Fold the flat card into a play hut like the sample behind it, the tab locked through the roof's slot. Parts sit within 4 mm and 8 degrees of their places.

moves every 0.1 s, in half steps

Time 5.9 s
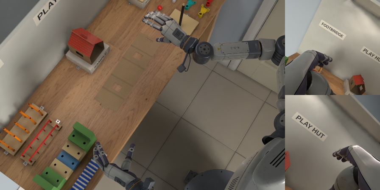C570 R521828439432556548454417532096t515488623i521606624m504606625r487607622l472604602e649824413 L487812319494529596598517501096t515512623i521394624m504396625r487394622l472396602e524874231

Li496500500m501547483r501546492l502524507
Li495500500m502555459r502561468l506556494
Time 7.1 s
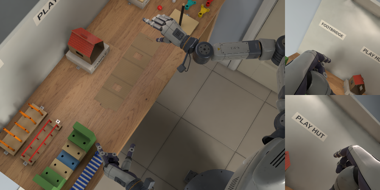C570 R521828439432556548454417532075t515488623i517605624m505550596r488551603l476560605e649824413 L487812319494529596598517501072t515512623i515394624m506457575r490460567l478461560e524874231

Ri498500500m502485468r502476457l504463454
Rr501495479l501491465
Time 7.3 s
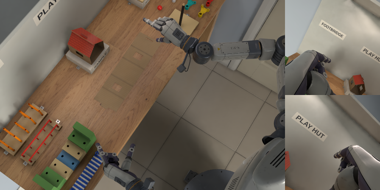C570 R521828439432556548454417532072t515488623i516605624m506544576r490540573l478538568e649824413 L487812319494529596598517501072t515512623i515394624m506457575r490460567l478461560e524874231

hold
Rt500502501i500498501m500500499r500501494l501501495 Lt500498501i500502501
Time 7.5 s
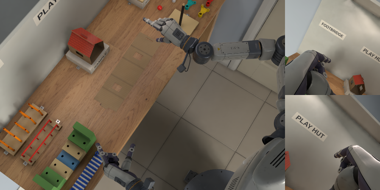C570 R521828439432556548454417532072t515488623i515605624m506543575r490539571l478539561e649824413 L487812319494529596598517501072t515512623i515395624m506457575r490460567l478461560e524874231

R497500503t500511501i500489501r500501495 L499500510497500503500t500488501i500511501
R495502506499500499500t500512501i500488501 L496500526493500507500i500512501
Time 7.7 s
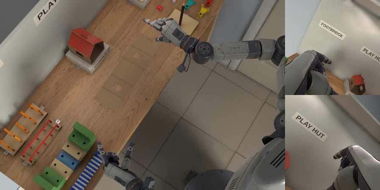C570 R521828440432556547454417532063t515493624i515597626m506544575r490540567l479539560e649824413 L487812321494530595598519501062t515507624i515403626m506457575r490460567l478461560e524874232

R488508513497502497500t500513501i500487500 L490502553485502514500t500487501i500513500
R480516522497504495500i500488500 L488508583478504521500i500512500
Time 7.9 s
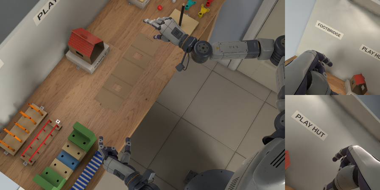C570 R520829441433557547454418533050t515502627i515590625m506544575r490540566l479539560e647824413 L486812327493535593597524499050t515498625i515410625m506457575r490460567l478461560e522872235

R476526527495504493500i500487500 L486514603474504525500t500494498i500514500
R475532528495504493500t500503498i500487500 L486520614473504527500t500491499i500513500
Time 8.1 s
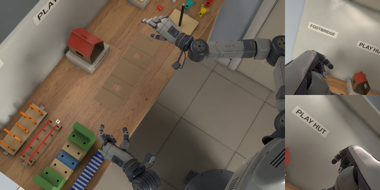C570 R517832444435560547452420535044t515504625i516581625m506544575r490540566l479539560e644825413 L484814338490543590594533494042t515494624i516419625m506457575r490460567l478461560e518870241

R477536528495504493500t500508499i500488500 L486526614472504528500t500489500i500512500
R476538527494504495500t500510500i500495500 L488532613472504528500t500488500i500505500
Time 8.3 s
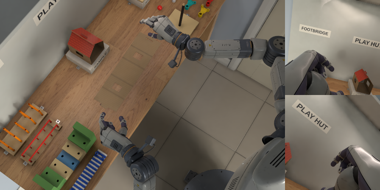C570 R515836447437562547451421537035t515509624i516574625m506544575r490540566l479539560e641826413 L483817349487551585590541489031t515487624i516426625m506457575r490460567l478461560e515867249

R476542527494506495500t500511500i500496500 L485540610472504528500t500489500i500504500e479470556
R476546527497506495500t500511500 L482548607472504528500t500501500i500503500
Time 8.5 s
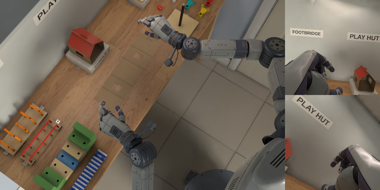C570 R512840450439564547450423540028t515515625i516573625m506544575r490540566l479539560e638828413 L481822360483558580586549483024t515481624i516427625m506457575r490460567l478461560e513864255

R476550527497504495500t500500499 L477558600472504528500t501489498i501517497m501500498r500500498l501500498
R476552527495504493500t500512498i501484497m500500498r500500498l500500499e466512496 L477566595472504528500t500497500i499501500m500499500r500500499l501500500e488472543
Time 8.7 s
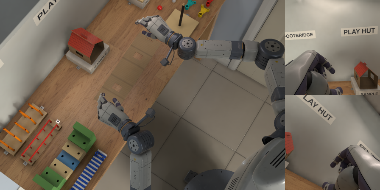C570 R510846453441566547449425541025t515518624i516572625m506544574r490540566l479539560e635830412 L479828370478564574580555477017t516478624i516436624m506457574r490460566l479461559e512861260

R479552527495504493500t500501500i500499500m500500499r500500499l500501500e466510496 L474574586473504527500t501483497i501513497m500500498r500500498l500500499e478462531
R477552525497504495500t501517497i501486496m500500498r500500498l500500499e466514493 L467580578474504525500t499501501i499492501m500500501r500500501l500500501e480466531
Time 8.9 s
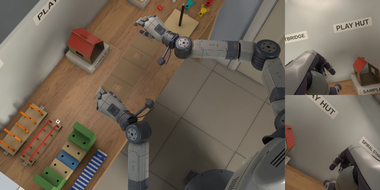C570 R508851455443568547448427543017t515523624i516565624m506544573r490540565l479539559e631831412 L476836379472568568574560470009t516471623i516438624m506457573r490460565l479461559e510858264

R477558522496504496500t500499501i499508501m500500501r500500501l500500501 L463586569474504525500e496480534
R479556524494504495500i499507501 L462592563476504524500e506488538
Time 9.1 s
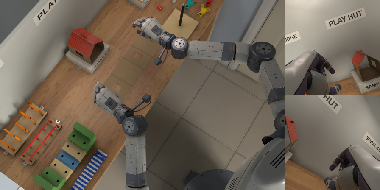C570 R506856457445569547447428545009t516529623i516562623m506543573r490540565l479539559e627833411 L473843384468571563570562465015t515475624i515432625m506457574r490460566l479461559e509855267

R481556524495504493500 L462596557476504524500e511490539
R483554522497504495500 L459598552477504522500e514490542
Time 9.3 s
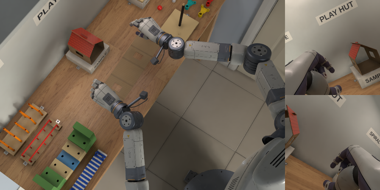C570 R504863460447572546446430547019t515523624i515571625m506543574r490540566l479539560e624834410 L467855391461574556562565457019t515477624i515429625m506457574r490460566l479461560e510854271

R484552518497504497500 L460594542480504520500e518492540
R485544516497502497500 L465586533482502517500e519492539
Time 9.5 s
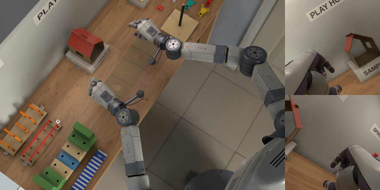C570 R502868462449573546446431549020t515523624i515571625m506543574r490540566l479539560e620837408 L463864395457575551557566451019t515477624i515429625m506457574r490460566l479461560e511853276

R489532512497502497500 L474566523488502513500
R493522507 L484544515492502509500
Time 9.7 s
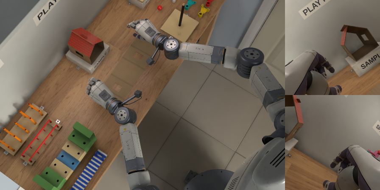C570 R501871463449573545446432549020t515523624i515571625m506543574r490540566l479539560e618838407 L461869397454575548554566449019t515477624i515429625m506457574r490460566l479461560e513852279

R496512504 L493522507496500504500
R499504501 L497508503
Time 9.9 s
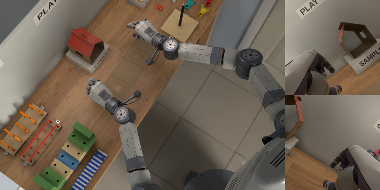C570 R501872464450574545446432550020t515523624i515571625m506543574r490540566l479539560e617839407 L460872398453575547553567447019t515477624i515429625m506457574r490460566l479461560e514852281

hold
hold
hold
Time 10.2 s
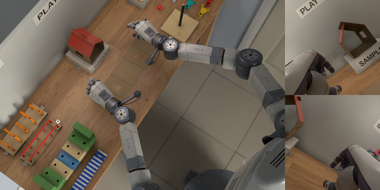C570 R501872464450574545446432550020t515523624i515571625m506543574r490540566l479539560e616839407 L460872398453575547553567447019t515477624i515429625m506457574r490460566l479461560e514852281

R495522503501500499500 L495522503
R490542505 L490542505
